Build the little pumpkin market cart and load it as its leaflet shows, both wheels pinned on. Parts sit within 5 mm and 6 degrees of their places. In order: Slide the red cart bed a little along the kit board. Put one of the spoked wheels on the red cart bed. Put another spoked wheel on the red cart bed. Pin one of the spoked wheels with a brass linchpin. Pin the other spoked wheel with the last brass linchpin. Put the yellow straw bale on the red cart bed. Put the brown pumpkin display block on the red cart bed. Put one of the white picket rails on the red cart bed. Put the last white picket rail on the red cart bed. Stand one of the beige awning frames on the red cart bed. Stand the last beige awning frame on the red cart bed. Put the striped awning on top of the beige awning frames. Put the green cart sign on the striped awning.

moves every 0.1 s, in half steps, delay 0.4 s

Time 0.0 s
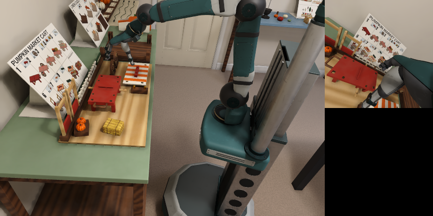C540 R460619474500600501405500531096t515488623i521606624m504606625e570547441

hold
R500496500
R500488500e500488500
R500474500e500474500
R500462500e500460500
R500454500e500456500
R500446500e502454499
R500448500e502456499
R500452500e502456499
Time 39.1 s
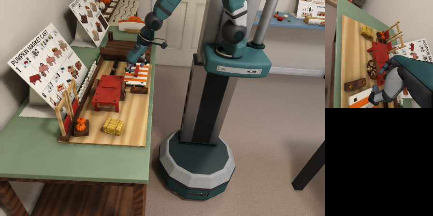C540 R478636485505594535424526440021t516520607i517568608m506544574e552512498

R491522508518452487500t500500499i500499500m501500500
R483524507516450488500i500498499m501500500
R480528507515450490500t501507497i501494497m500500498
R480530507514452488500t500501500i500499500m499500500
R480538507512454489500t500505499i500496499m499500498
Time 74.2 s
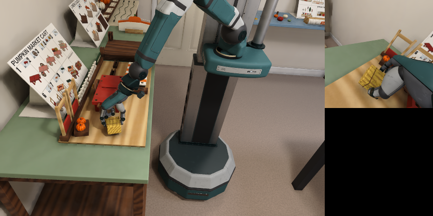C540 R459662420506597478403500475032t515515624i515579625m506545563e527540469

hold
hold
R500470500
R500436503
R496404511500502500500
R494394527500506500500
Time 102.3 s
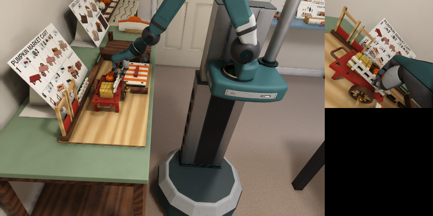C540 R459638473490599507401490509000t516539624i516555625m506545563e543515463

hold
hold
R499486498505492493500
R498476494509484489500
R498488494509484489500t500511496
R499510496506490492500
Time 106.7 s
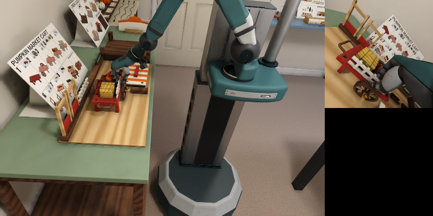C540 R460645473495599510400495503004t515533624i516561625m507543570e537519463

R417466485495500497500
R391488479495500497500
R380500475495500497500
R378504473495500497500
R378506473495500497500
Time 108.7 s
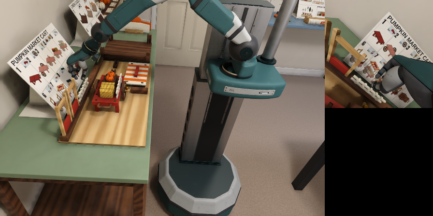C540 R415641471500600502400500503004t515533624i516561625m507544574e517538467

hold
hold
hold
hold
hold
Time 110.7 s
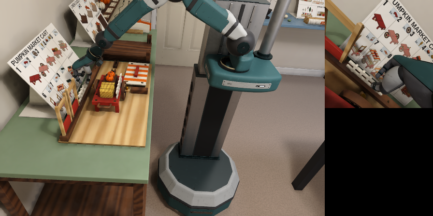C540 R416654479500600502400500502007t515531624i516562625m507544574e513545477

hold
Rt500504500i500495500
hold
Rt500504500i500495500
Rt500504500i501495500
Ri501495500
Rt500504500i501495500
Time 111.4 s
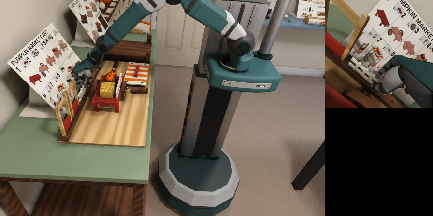C540 R416657479500600502400500502006t515532624i516562625m507544574e511547477

Rt500501500i500498499
Rt501505498i501495497m500500499
Rt501509497i501491496m500500497
Rt501510496i502490496
R500488500m500500497
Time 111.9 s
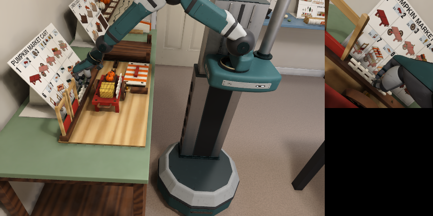C540 R416657479500600502400500502000t515536624i516555626m507544574e511547477

R500468500m500500497
R501440502m500500497
R504414502m500500497
R518398500
R546400497t501508498m500500497
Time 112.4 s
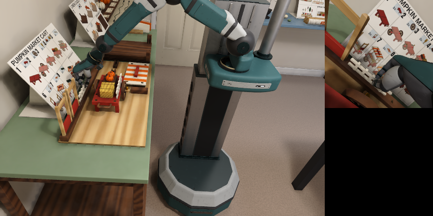C540 R416656479500600502400500502000t515538624i517554625m507544571e512547477

R576426489
R597464477499498498500
R586508470m500501497
R549544473499498498500
R517552483
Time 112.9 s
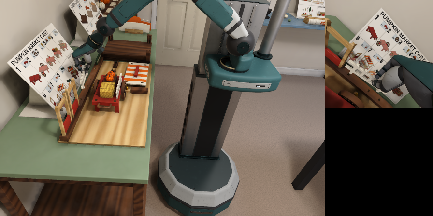C540 R420636479500600502400500502000t515538623i517554625m507544567e522533477

R503532492500498497500
R500510497
hold
hold
R500500500
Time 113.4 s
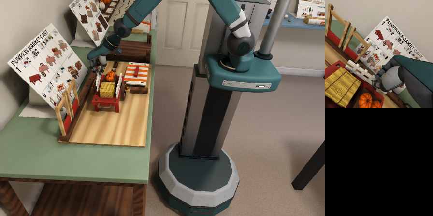C540 R436637473500600501400500501000t515538624i517554625m507545563e529525475

hold
hold
Rt502509497i501491497
hold
hold
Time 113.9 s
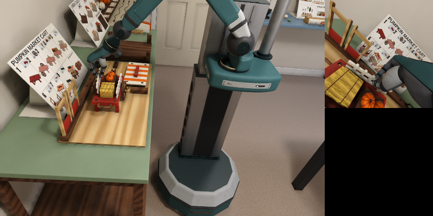C540 R436639473501600501400501500000t515538624i517554625m507545563e529526475

R500478500
R500460500
R500466500
hold
R500500500
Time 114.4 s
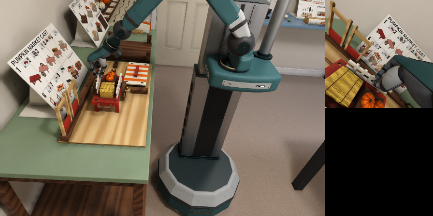C540 R436639473501600501400501500000t515538624i517554625m507545563e529526475

hold
B501500500
B510500500
B524500499
B535500498
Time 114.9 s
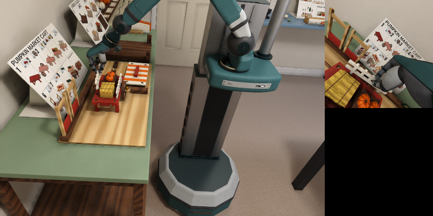C540 R436633473501600501400501500000t515538624i517554625m507545563e531523475

B536500497
B525500498
hold
hold
hold
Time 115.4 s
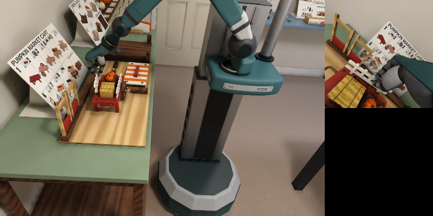C540 R436633465501600501400501500000t515538624i517554625m507545563e531523467

hold
hold
hold
hold
hold
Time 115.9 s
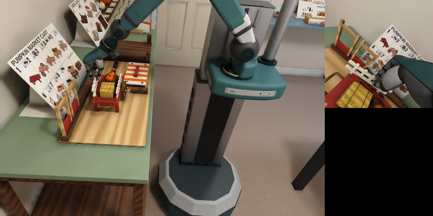C540 R436633460501600501400501501000t515538624i517554625m507545563e531523461

R501476513500502500500
R501460531500506503500
R502482557498514504500
R502526572497518505500
R499554557498512504500
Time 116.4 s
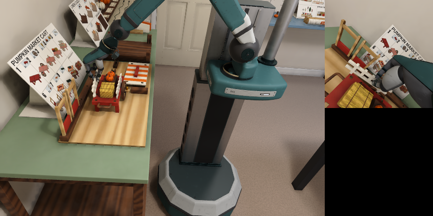C540 R436633459501600501400501500000t515538624i517554625m507545563e531523461

R499558530500506503500
R501536510t503508497
R501514504
R500502503
hold
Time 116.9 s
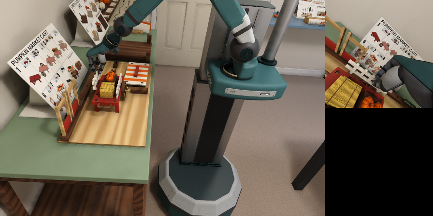C540 R436634471498600500401498510000t515538624i517554625m507545563e531523465

hold
hold
hold
R502500499503496500500
R502500496504494502500
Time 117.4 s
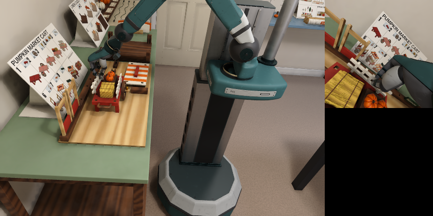C540 R436639473497600500401497511000t517538624i517554625m507545563e529526466

R502500496505492503500
R502500496505492503500
R503500497505492503500
R500498497505494503500
R500498497505494503500
R500500497505492503500
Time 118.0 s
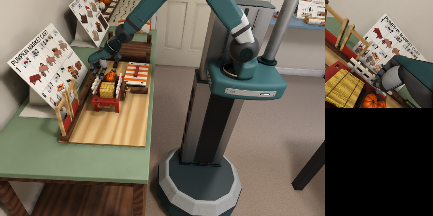C540 R436639472496600504400495507000t517538624i517554625m507545563e529525466

R502504499505494503500
R502510499
R502514499
R502516499
R500518500
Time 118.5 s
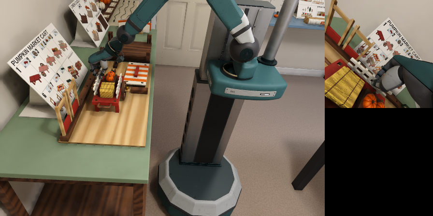C540 R436639472492599508400492500000t517538624i517554625m507545563e529525465

R500518500
R499512498
R500506497
hold
hold
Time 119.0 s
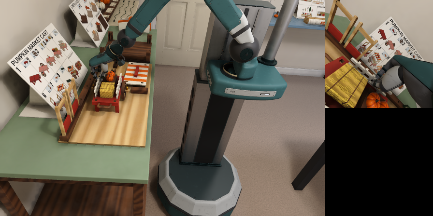C540 R436643472492599509400492500000t516538623i517554625m507545563e528527465

Rt501508498
hold
hold
R500502500t501504499i501495499
Rt501500500i500499500
R497500500t501498500i500502500
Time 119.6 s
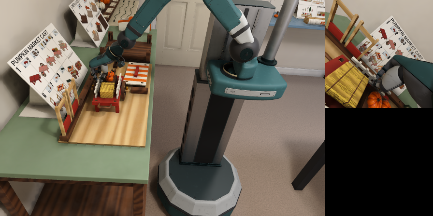C540 R436644472492599509400492500000t516538624i517554625m507545563e527527465

Rt500496500i499503500
R497492500i500503499
R499480498
R500460500t499500500i500503500m500500502
R500444500i499503500m500499507
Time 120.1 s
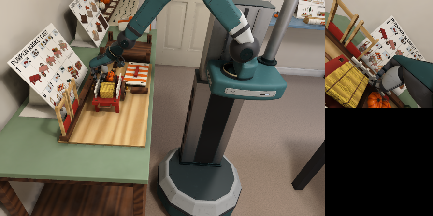C540 R436644472492599509400492500000t516536624i517556626m507545563e527528465

R500436500t500499500m500499505
R500440500i499501500m500497505
R500462500m500498504
hold
hold
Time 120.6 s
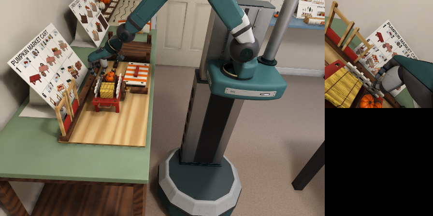C540 R435635472492599509400492499003t515534624i516560625m507544567e530524465

Rm499501502
hold
hold
Rt500499501i500502501
Rt500489503i499513503m500500501
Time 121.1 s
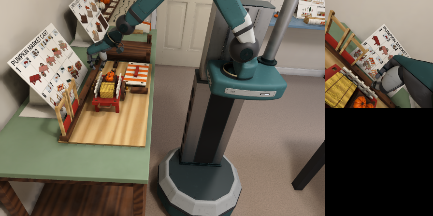C540 R435629472492599509400492500004t515533624i516561625m506542572e535521464

Rt500474503i499529502
Rt500462499i499537498m500501501
Rt500465496i500532495
Ri501518496
hold
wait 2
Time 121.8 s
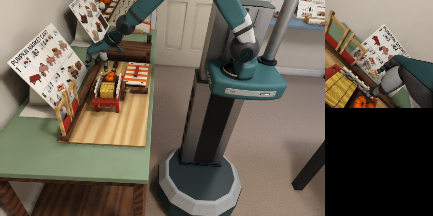C540 R435629472492599509400492500050t515504626i514593627m506543574e535521464

B496500500
B483500500
B467500501
B456500502
B455500503
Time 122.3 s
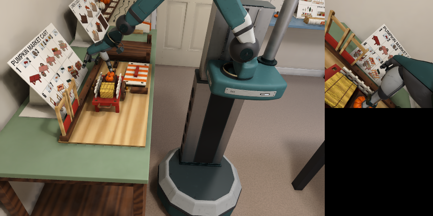C540 R435629472492599509400492500072t515488623i515605624m506544574e535521464

B463500502
B479500502
hold
hold
hold
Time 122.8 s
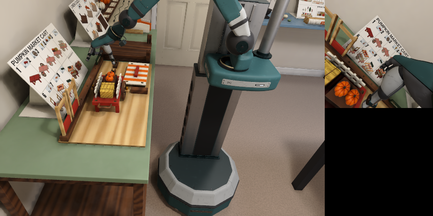C540 R436629490492599508400492499072t515488623i515605624m506544574e535521480

hold
hold
hold
hold
hold
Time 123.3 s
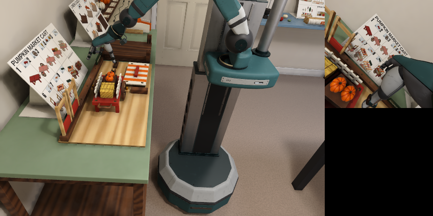C540 R436629492492599509400492499072t515488623i515605624m506544574e535521485

hold
hold
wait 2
R496466493507490496500t500508501i500496501
R493438483515478492500t500516501i500489502
R488444468525462486500t500516497i500488501
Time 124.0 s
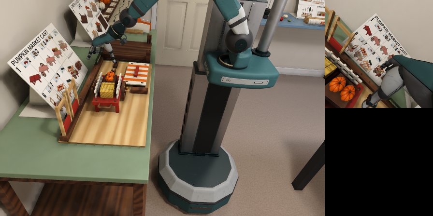C540 R436629492492599509400492499072t515488623i515605624m506544574e535521485

R483472459532448482500t500514492i500487496
R478492453537440481500t501514483i500489491
R478498450537436481500i500487483
R481498451535436483500t501512490i501489486
R483500451534434484500t500511496i501490491
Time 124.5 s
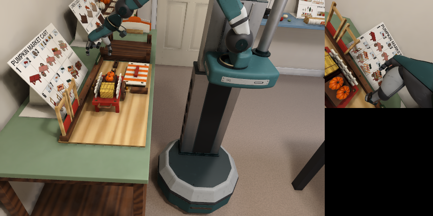C540 R434620488496598520402500479050t515504623i516593626m506544574e538519484

R482502449532434485500t501511499i501490498
R483502451531434484500t501509500i501488500
R483502454529432485500t501506500i502488500
R485502452529430485500i501492500
R485500452528430486500t500505500i501494500
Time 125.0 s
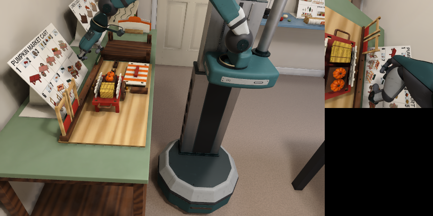C540 R429619477491588547431528434022t517522606i516574608m506544574e531524479

R485500455525430486500t500505500
R485502455524430487500t499497499i500497498
R486502457522430486500t500502497i501492496m500500498
R486502457522428486500t500502500i500499500m500500501
R484500458519426486500t501503501m500500501
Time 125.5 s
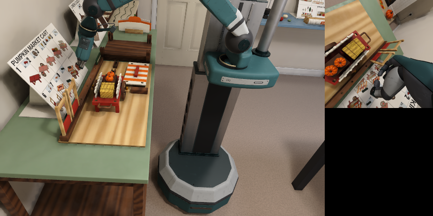C540 R424619466469577556485554417006t518532607i518560608m506544574e524531472

R486500459517426486500t500501501
R486500459515426487500t501503498i501496498m500500499
R486500459514426485500t500501500i500501500m501500500
R486502459511426485500m500500501
R484508461510426484500m500500501
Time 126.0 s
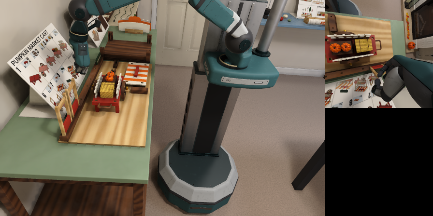C540 R419619454445573542541567438002t518534606i519558608m506543574e518539466

R484516466507432486500
R489540478503454492500
R495558488502478496500
R499546496
hold
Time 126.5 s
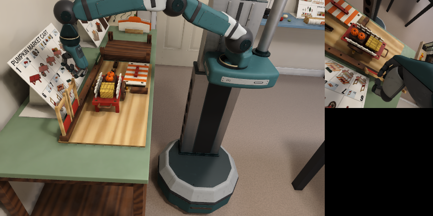C540 R415620442438578510577562486001t518535606i519559608m506543575e511552461

R501502502
R501500502
hold
hold
Rt500506507m499499492
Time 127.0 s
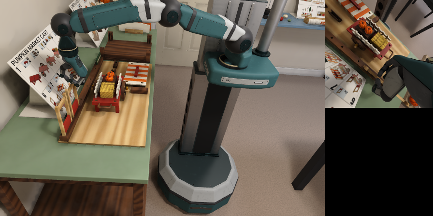C540 R414629440440580501580560498001t518535606i519559608m506543575e508561459

hold
Rt500505507m499498493
Rt499498507m500498495
Rt499495506m500498497
Rt499495505
Rt499496503
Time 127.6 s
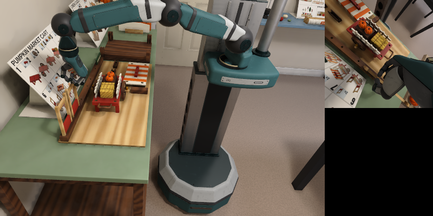C540 R414629440440580501580560498000t518539612i519559608m506543569e508561459

Rt499497503
hold
Rt500498502
Rt500498501
Rt500498501
R500502500
R503516500
R506532500
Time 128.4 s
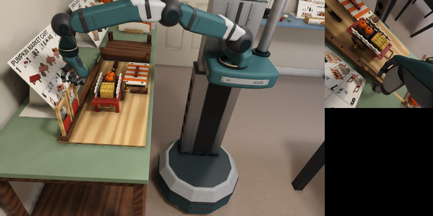C540 R414629440440580501580560498003t516532623i519559608m505540564e508561459

R503536500t500499501
R498530501
R497518500
Rt499499500
Rt499499500
hold
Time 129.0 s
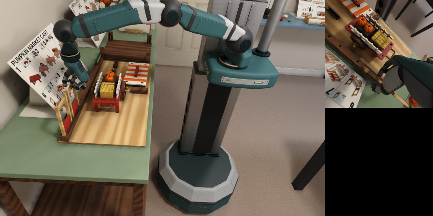C540 R415635440440580501580560498005t516530624i519559608m505540564e508561459

Rt500487500
Rt501503500
Rt502520497
Rt501520498
Rt502518497
Rt501508498
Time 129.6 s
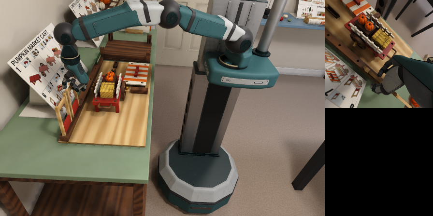C540 R414636440440580501580560498008t515527624i519559608m505540564e507563459

Rt502513495
Rt503513495
Rt503514495
hold
hold
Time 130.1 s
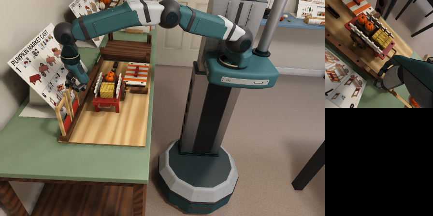C540 R414636440440580501580560498000t516543622i518560608m505540564e507563459

Rt502509496
hold
R498500501
R497486500
R496466501
R497436500
R498414501
R504394505500506500500
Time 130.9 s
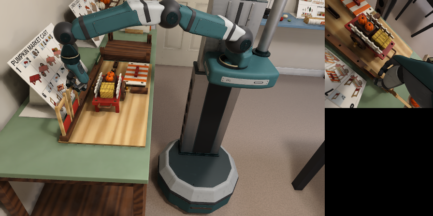C540 R414636440440580501580560498000t516546622i518562608m505540564e507563459

R512388511500514500500
R528398529500534500500
R545422548500552500500
R555454560500566500500
R558480566500572497500
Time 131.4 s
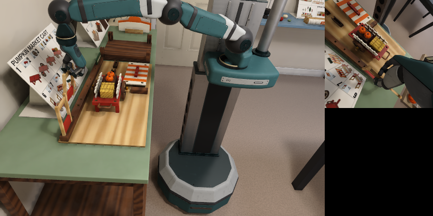C540 R414616441440580503580560496000t517546622i518562609m505540564e508559460

R555496569500576497500
R551500570502576499500
R549500574500576500500
R549500577500576500500
R547502578500574497500
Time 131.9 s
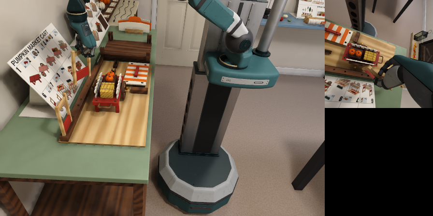C540 R427602455449580532567560457000t517546622i518562609m505540564e518540465

R544508578500572497500
R536532569502564499500
R529558557500552500500
R517572535500530500500
R508568515500512500500
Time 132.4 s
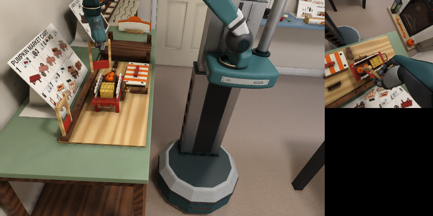C540 R440602476481580557526560425000t517546622i518562609m505540564e526528474

R501544504
R500518500500500500500
hold
hold
hold
